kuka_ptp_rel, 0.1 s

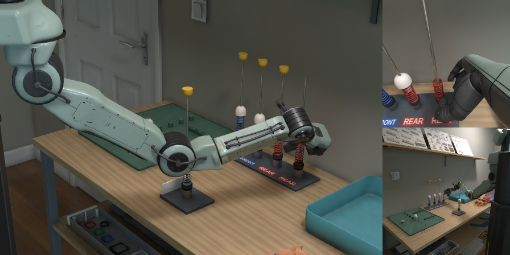R joints -11 49 59 39 -72 2, 797 314 125, -21 58 -79, 93 36 2, 29, tips 22 23 129, 22 90 130, 8 53 90, -13 48 80. Torso joints 572. Base. Camera 432 -1399 947, 1 92 -40, 100 -1 1

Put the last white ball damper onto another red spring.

PTP_REL {A1 0.36, A2 -1.42, A3 5.19, A4 -0.57, A5 -1.88, A6 0.66}
